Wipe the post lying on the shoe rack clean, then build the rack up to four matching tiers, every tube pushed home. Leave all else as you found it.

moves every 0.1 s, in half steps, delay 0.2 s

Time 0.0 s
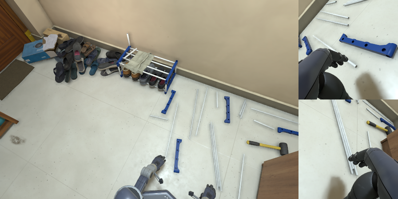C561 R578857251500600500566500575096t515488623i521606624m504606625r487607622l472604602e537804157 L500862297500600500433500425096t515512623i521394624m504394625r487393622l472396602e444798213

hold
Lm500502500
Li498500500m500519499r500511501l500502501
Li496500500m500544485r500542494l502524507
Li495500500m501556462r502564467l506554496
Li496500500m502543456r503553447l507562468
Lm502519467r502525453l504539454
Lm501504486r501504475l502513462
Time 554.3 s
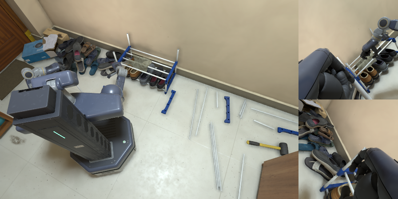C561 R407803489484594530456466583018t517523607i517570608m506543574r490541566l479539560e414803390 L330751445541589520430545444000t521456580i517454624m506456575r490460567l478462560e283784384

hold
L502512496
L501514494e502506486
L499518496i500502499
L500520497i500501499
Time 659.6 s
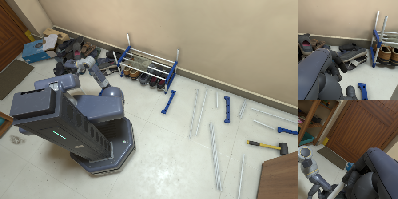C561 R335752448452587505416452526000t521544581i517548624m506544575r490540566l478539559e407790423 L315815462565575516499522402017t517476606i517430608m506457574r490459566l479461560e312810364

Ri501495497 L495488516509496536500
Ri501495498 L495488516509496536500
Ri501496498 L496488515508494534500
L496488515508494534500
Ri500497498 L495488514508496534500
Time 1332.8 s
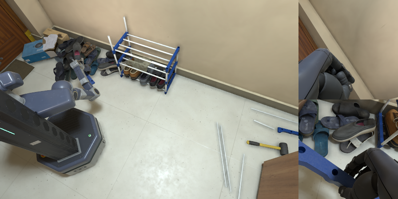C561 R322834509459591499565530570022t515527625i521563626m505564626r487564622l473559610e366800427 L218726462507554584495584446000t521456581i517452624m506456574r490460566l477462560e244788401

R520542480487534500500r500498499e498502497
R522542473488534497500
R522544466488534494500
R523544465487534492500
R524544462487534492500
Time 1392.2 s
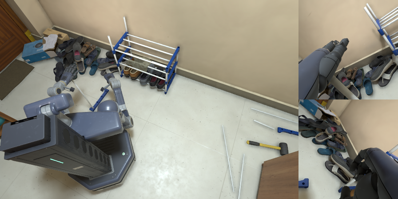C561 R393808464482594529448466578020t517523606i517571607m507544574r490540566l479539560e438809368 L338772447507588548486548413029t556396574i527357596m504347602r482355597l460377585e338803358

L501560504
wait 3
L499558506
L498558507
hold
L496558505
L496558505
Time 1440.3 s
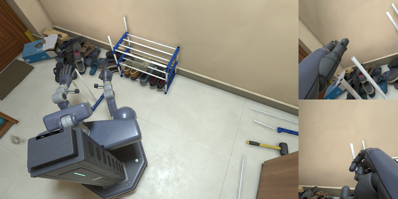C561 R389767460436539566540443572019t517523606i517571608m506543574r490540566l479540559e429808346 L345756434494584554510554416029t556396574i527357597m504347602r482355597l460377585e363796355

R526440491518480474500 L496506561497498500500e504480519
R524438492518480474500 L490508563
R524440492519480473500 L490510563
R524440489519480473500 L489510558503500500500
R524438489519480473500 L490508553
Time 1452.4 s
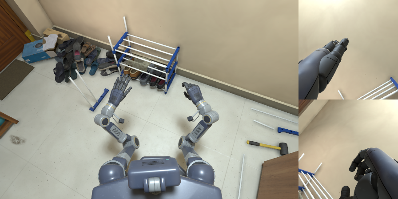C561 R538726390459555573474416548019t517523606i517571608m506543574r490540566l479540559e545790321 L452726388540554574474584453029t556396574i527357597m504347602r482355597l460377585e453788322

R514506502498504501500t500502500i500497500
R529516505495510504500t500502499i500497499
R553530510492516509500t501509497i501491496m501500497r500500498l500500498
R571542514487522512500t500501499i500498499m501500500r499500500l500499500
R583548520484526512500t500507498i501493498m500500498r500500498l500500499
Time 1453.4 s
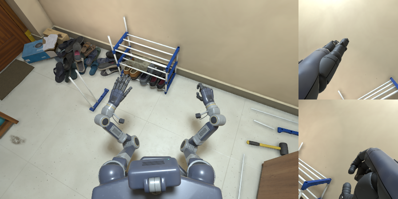C561 R564741395471561573500423564011t517529606i518565607m506543574r490540565l479539559e549795316 L452726388540554574474584453029t556396574i527357597m504347602r482355597l460377585e453788322

R586554505486528511500i500501500
R585556496487526512500e503506490
R582558486488526511500e502508489
R579558478487528510500
R581560474487528510500
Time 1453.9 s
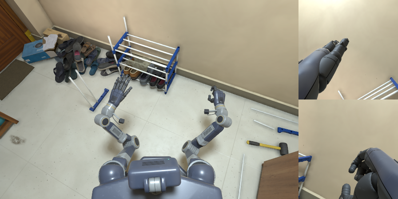C561 R589757398481569570527435571013t517527607i517567608m506543574r490540566l479539559e551796314 L453726388540554574474584453029t556396574i527357597m504347602r482355597l460377585e453788322

R581560474487526510500
R581562474487526510500
R579560475489526508500
R578560474489526508500
R577560469487526510500
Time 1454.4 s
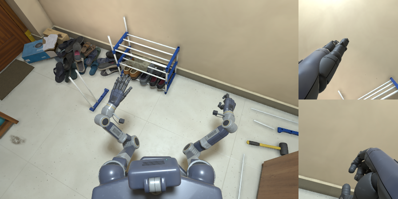C561 R611774392491576565550447568013t517527607i517567608m506543574r490540566l479539559e553799310 L453726388540554574474584453029t556396574i527357597m504347602r482355597l460377585e453788322

R570562460487526510500
R564560452489526508500
R559562445490526507500
R557562439489526506500
R554564436488524507500
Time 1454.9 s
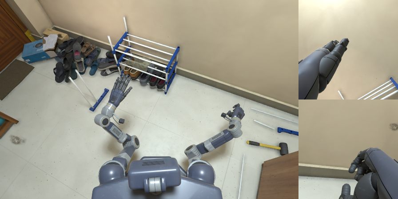C561 R632792382499582557570460559013t517527607i517567608m506543574r490540566l479539559e556800307 L453726388540554574474584453029t556396574i527357597m504347602r482355597l460377585e453788322

R554562439490524507500
R554562439490524507500
R554562436488524507500
R552562436488524507500e504500499
R548562434489524506500
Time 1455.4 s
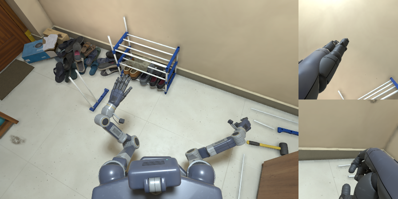C561 R648810365505587548585471544013t517527607i517567608m506543574r490540566l479539559e557803303 L453726388540554574474584453029t556396574i527357597m504347602r482355597l460377585e453788322

R538560428489524506500
R529560423490524507500
R522558420489522506500
R520558417489522506500
R517560417489522506500
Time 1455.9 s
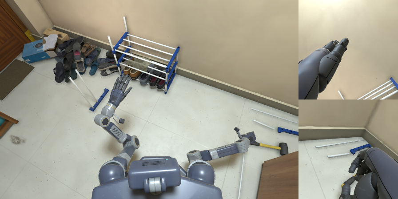C561 R660828345509592537595481526013t517527607i517567608m506543574r490540566l479539559e558804300 L453726388540554574474584453029t556396574i527357597m504347602r482355597l460377585e453788322

R517560417489522506500
R519558416489520506500
R516558415488520507500
R512558416489522506500
R504556416489522506500
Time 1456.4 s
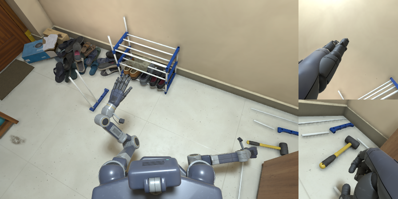C561 R665845321510596526599488508013t517527607i517567608m506543574r490540566l479539559e558806296 L453726388540554574474584453029t556396574i527357597m504347602r482355597l460377585e453788322

R495556414489520506500
R485554414490518507500
R479554413490518507500e490506487
R479552413489518506500
R478552414489518506500
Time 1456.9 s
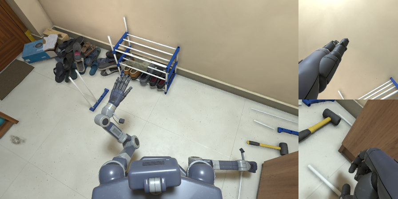C561 R665861297507599514599495489013t517527607i517567608m506543574r490540566l479539559e558807292 L453726388540554574474584453029t556396574i527357597m504347602r482355597l460377585e453788322

R478552414489518506500
R477552417490518507500
R480546424492516506500
R484534442492512503500
R489522463494508502500
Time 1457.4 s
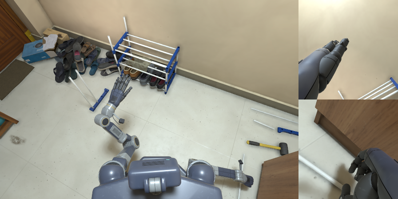C561 R659876273502600504596499473013t517527607i517567608m506543574r490540566l479539559e558808288 L453726388540554574474584453029t556396574i527357597m504347602r482355597l460377585e453788322

R496510481
hold
hold
hold
hold
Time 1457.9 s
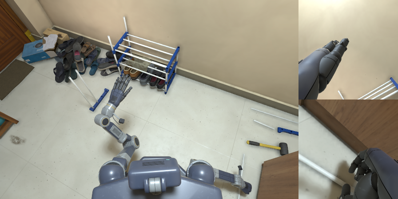C561 R657882264500600500594500467013t517527607i517567608m506543574r490540566l479539559e559808287 L453726388540554574474584453029t556396574i527357597m504347602r482355597l460377585e453788322

hold
R497498500
hold
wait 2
R504512499
R508528497500502500500
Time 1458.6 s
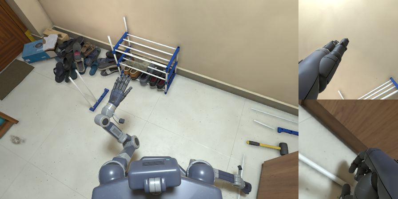C561 R656882264500600500594500467013t517527607i517567608m506543574r490540566l479539559e558808287 L453726388540554574474584453029t556396574i527357597m504347602r482355597l460377585e453788322

R509542496
R511550494500502500500
R508548497
R504540499500500500500
R500528500
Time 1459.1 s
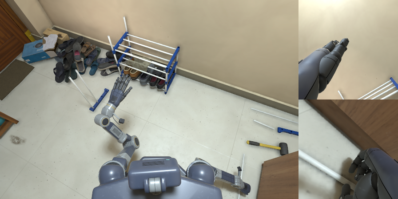C561 R658892263500600500594500465013t517527607i517567608m506543574r490540566l479539559e566806289 L453726388540554574474584453029t556396574i527357597m504347602r482355597l460377585e453788322

R500518500
hold
Rt500504500i500497501
Rt500505500i500496501
hold
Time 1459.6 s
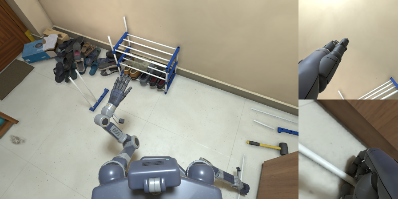C561 R659897263500600500594500466013t517527606i518566607m506543574r490540566l479539559e571805288 L452726388540554574474584453029t556396574i527357597m504347602r482355597l460377585e453788322

Ri501496500
Ri501495500
Rt500502500
hold
Rt501503500i500496500
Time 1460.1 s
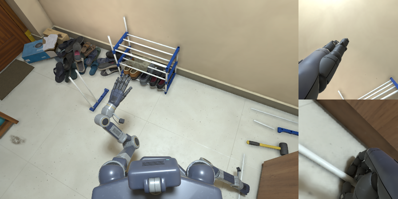C561 R659897262501600500594499465006t517531606i518562607m506543574r490540566l479539559e571805288 L452726388540554574474584453029t556396574i527357597m504347602r482355597l460377585e453788322

hold
Rt500503500i500496500
Rt500503500i500496500
Rt500498500
Rt501502499i501497499
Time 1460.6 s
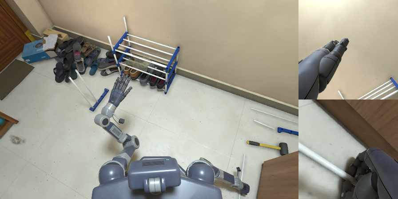C561 R659897262501600500594499466003t517534606i518560607m506543574r490540566l479539559e571805288 L452726388540554574474584453029t556396574i527357597m504347602r482355597l460377585e453788322

Rt501509495i502490495m500500497r500500497l500500498
Rt502518490i503484490
Rt502518489i503483489m500500497r500500497l501500497
Rt502518490i503483490m500500497r500500497
Rm500500497r500500497l501501498
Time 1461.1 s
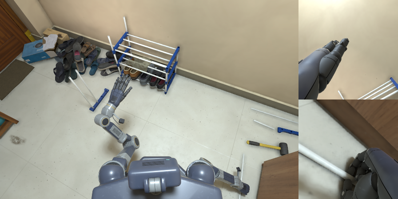C561 R659898262501600500594499465000t518537605i520558606m506543572r490540564l479539558e571805288 L453726388540554574474584453029t556396574i527357597m504347602r482355597l460377585e453788322

Rt503516491m500500497r500500497l500500498
Rm500500497r500500497l500500498
hold
Rm500500497r500501497l500501498
R494494499
R496482501m500500497l500501498
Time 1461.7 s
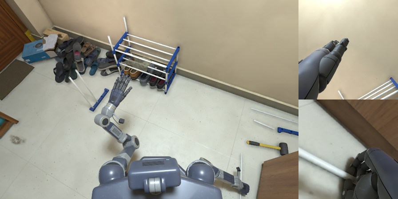C561 R659897263501600500594499466000t517537605i519558606m506543567r490540559l479540554e571805288 L452726388540554574474584453029t556396574i527357597m504347602r482355597l460377585e453788322

R501462504
R504446509502500499500m500501498r499501499l500501499
R511438527505496496500
R515438546508494491500
R521440564512494489500t504516490m500501500r500502499l500500499
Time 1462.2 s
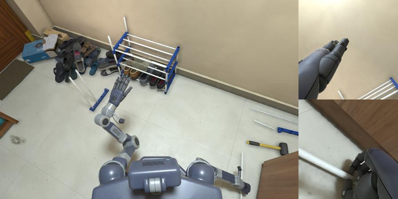C561 R659890264500600500594500465000t517537605i519558607m506543563r490541557l478541552e566806289 L453726388540554574474584453029t556396574i527357597m504347602r482355597l460377585e453788322

R525442576513492488500
R528442584514492485500e488496517
R526442583514492485500e490496517
R524442582516490485500e492496513
R520444583516490485500e493498510
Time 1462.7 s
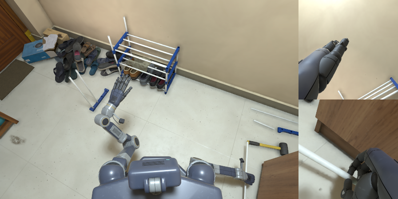C561 R665874282511599511596492471000t518537605i519558607m506545563r490543556l478542551e560807291 L453726388540554574474584453029t556396574i527357597m504347602r482355597l460377585e453788322

R511444584516490488500
R500444586516488491500
R490446586517488492500
R482448586518488494500
R480448586518488494500
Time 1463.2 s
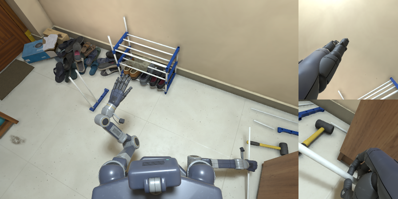C561 R670858306521594526597484479000t518537605i519558607m506545563r490543556l478542551e556806294 L453726388540554574474584453029t556396574i527357597m504347602r482355597l460377585e453788322

R480446586520486493500
R479448589520486493500
R480448586519488496500
R476446584518486497500
R469448581518486497500
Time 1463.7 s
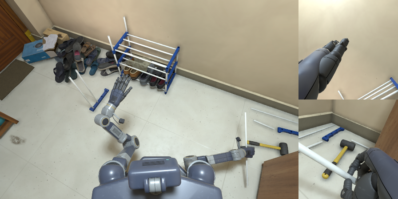C561 R665844331523587544597481488000t518537605i519558607m506545563r490543556l478542551e551807294 L453726388540554574474584453029t556396574i527357597m504347602r482355597l460377585e453788322

R458450577519486498500
R447450573517484500500
R441452567518484501500
R438452564520484503500
R437452566517482502500
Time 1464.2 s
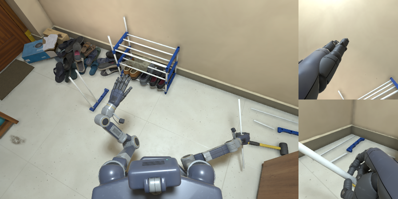C561 R654830354517578561598480498000t518537605i519558607m506545563r490543556l478542551e548807294 L453726388540554574474584453029t556396574i527357597m504347602r482355597l460377585e453788322

R437452566517482502500
R437452566518484504500
R437452566517484502500
R436452564517482502500
R435452560518482504500
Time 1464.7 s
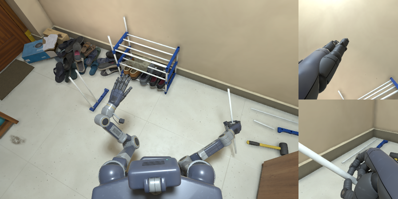C561 R636817373505566575598482510000t518537605i519558607m506545563r490543556l478542551e544808292 L453726388540554574474584453029t556396574i527357597m504347602r482355597l460377585e453788322

R426452551516482505500
R419454539515480506500e485500494
R415458530514480509500
R412458526513480510500
R409458526513478510500t502516491i503482489
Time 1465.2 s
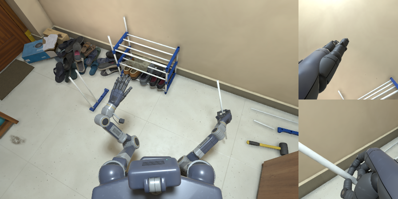C561 R616804388489554583596484524000t518537605i519558607m506545563r490543556l478542551e541808291 L452726388540554574474584453029t556396574i527357597m504347602r482355597l460377585e453788322

R409458526513478510500
R411458525513480510500
R411456525513480510500
R409458526513478508500
R408458524513478508500
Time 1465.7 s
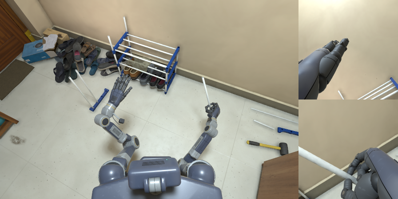C561 R590792396468542585591489540000t517537605i520558607m506545563r490543556l478542551e538809287 L452726388540554574474584453029t556396574i527357597m504347602r482355597l460377585e453788322

R409458516511478512500
R409458506510478513500
R410460493510478513500
R411462482508476511500
R409462476507474512500
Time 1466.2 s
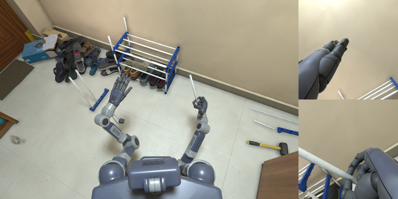C561 R564780401447528580582492557000t517537605i520558607m506545563r490543556l478542551e536809286 L452726388540554574474584453029t556396574i527357597m504347602r482355597l460377585e453788322

R408462474505476514500
R408464474505476514500
R408462474508474514500
R408462474508474514500
R408462474505476514500
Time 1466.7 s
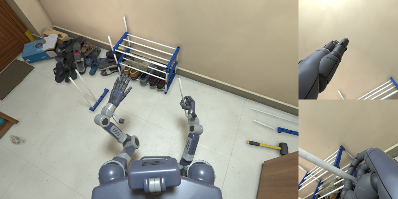C561 R538769394428516567568497573000t517537605i520558607m506545563r490543556l478542551e537810281 L452726388540554574474584453029t556396574i527357597m504347602r482355597l460377585e453788322

R411464475504476512500e486498501
R419468479506478511500
R440476483504484509500
R462482489502490506500t504516491i503482488
R481490494502494503500
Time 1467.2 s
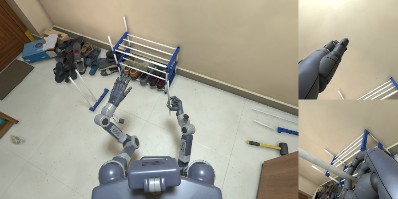C561 R513759387413503550550500587000t517537605i520558607m506545563r490543556l478542551e535810280 L452726388540554574474584453029t556396574i527357597m504347602r482355597l460377585e453788322

hold
hold
hold
hold
hold
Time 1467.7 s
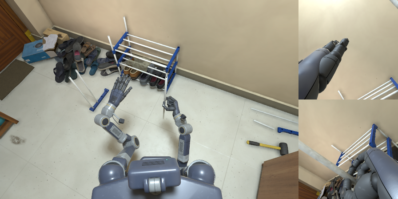C561 R507757386411500545545500589000t519537605i519558607m506545563r490543556l478542551e534809280 L452726388540554574474584453029t556396574i527357597m504347602r482355597l460377585e453788322

B501501500
B505505501
R499498498 B511510503
B517515505
B522519506
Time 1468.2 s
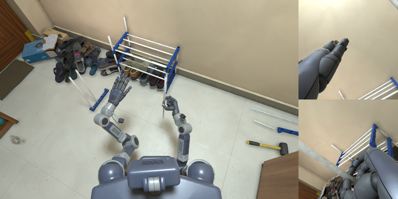C561 R506757387411499545545500589000t519537605i519557607m506545563r490543556l478542551e533809281 L451726389540554574474584453029t556396574i527357597m504347602r482355597l460377585e452788323

B527524507
B532529508
B537533510
B540536511
B543539512
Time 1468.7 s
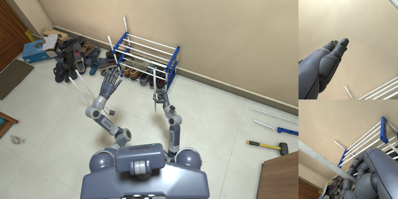C561 R489757402410500543543500590000t519537605i519557607m506545563r490543556l478542551e521809295 L434726402538554575475584452029t556396574i527357597m504347602r482355597l460377585e438788335

B546541512
B549543513
B551546514
B552547514
B552547514
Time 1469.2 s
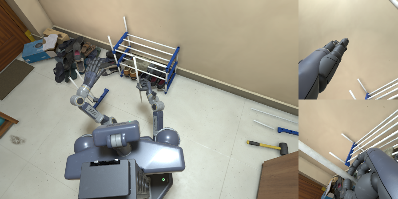C561 R459757426408500539539500592000t519537605i519557607m506545563r490543556l478542551e497809320 L404726424534554577477584451029t556396574i527357597m504347602r482355597l460377585e412788357

B552547514
B552547514
B551545514
B548543513
B546541512
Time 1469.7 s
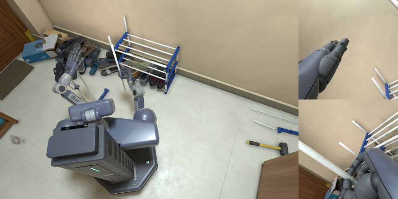C561 R422757453406500533533500594000t519537605i519557607m506545563r490543556l478542551e466809349 L368726448530554578480584450029t556396574i527357597m504347602r482355597l460377585e380788380

B543539511
B540536511
B535532510
B531528508
B526523507
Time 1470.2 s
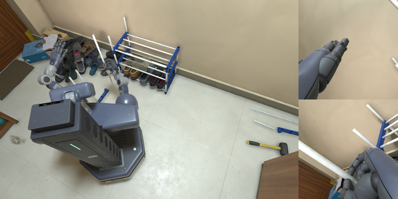C561 R391757473404500529529500596000t519537605i519557607m506545563r490543556l478542551e439809372 L337726466527554580482584449029t556396574i527357597m504347602r482355597l460377585e351788400

B521518506
B516514504
B511509503
B505504501
hold
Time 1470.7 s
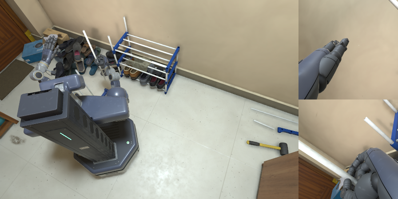C561 R376757483404500527527500596000t519537605i519557607m506545563r490543556l478542551e424809384 L321726474525554580483584449029t556396574i527357597m504347602r482355597l460377585e335788409

hold
hold
hold
R496514505498496504500 L500514497498502501500
R491532512495490506500 L500532497497504502500
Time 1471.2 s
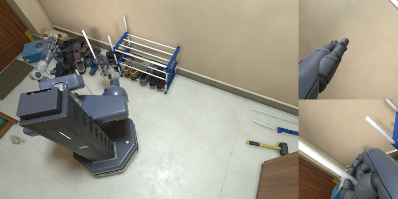C561 R375757483404500527527500596000t519537605i519557607m506545563r490543556l478542551e422809385 L321726475525554580483584449029t556396574i527357597m504347602r482355597l460377585e334788410

R484556519490482510500 L500558497494504505500
R479574526486476515500 L500580497491506504500
R477586533483474518500 L502594496489510506500
R477590533483472518500 L502598496490510507500
R477592533483472518500t501516491i504483487 L500600497490508507500
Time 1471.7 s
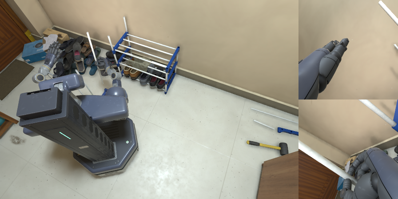C561 R371771488401492512511511599000t519537605i519557607m506545563r490543556l478542551e424810386 L321741474527559576478580445029t556396574i527357597m504347602r482355597l460377585e334795403

R475590534484472519500 L502600496488510507500
R476588531485474516500 L502600496488510507500e508524451
R478586527486478515500 L502600496489510506500e509520453
R484580519490484510500 L502600496489510506500e505518456
R490570510494490505500 L502600496488508507500
